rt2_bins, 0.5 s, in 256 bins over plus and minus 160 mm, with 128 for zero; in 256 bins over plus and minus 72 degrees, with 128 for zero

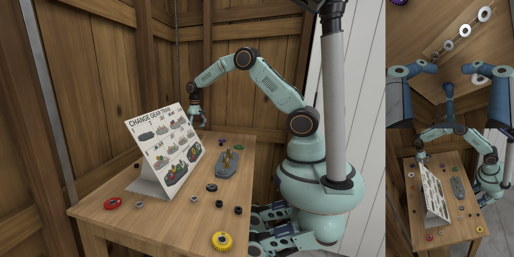R 520 -158 76, 0 0 -100, 89 46 0, 48, tips 0 -32 133, 28 16 133, -28 16 133. Base. Camera 152 879 404, 33 -90 -29, -94 -34 -2

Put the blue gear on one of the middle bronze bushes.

0 191 84 118 128 128 113 169 128 128 128 128 128 128 128 128 128 128 128 128
